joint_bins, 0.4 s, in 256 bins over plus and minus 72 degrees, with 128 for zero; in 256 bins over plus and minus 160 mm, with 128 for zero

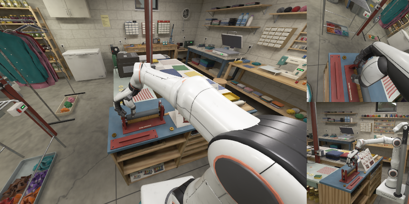R joints -17 -7 108 7 67 -72, 485 226 233, -3 -8 -100, 49 87 -9, 39, tips 21 37 176, 34 96 178, 9 97 178, -14 57 93, -30 56 84. Torso joints 457. Base. Camera 25 143 676, 78 -13 -62, -16 -99 0

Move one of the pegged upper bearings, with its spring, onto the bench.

125 163 86 119 163 80 73 128 128 128 128 128 128 128 128 128 128 128 128 128 128 128 128 128 128 128
